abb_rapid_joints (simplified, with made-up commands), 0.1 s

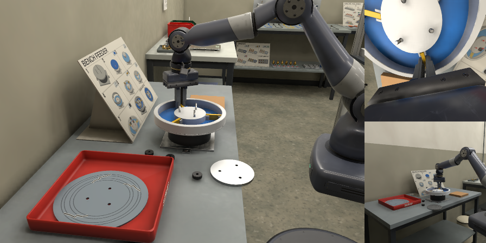R joints -12 49 54 0 77 -126, 622 121 88, -1 1 -100, 67 75 0, 7. Torso joints 455. Camera 216 1001 479, 37 -83 -42, -91 -42 1
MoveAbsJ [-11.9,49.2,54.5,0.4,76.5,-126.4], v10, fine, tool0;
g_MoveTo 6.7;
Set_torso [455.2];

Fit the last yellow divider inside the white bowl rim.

MoveAbsJ [-12.0,49.3,54.6,0.4,76.4,-126.3], v10, fine, tool0;
g_MoveTo 20.7;
